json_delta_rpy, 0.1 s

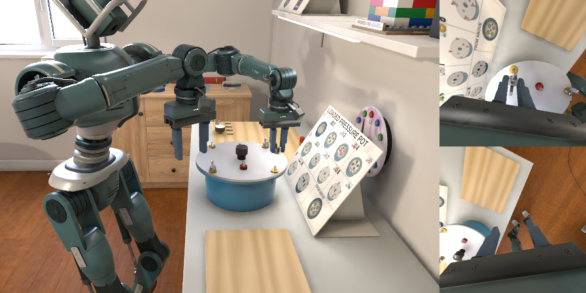R 444 -202 294, 0 0 -100, -51 -86 0, 58. L 586 91 209, 0 1 -100, -84 -54 0, 19. Base. Camera 787 -902 635, -33 86 -39, 93 37 1

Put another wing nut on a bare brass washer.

{"left": {"position": {"x": -0.8, "y": -0.1, "z": -4.3}, "grip": 0.00}}
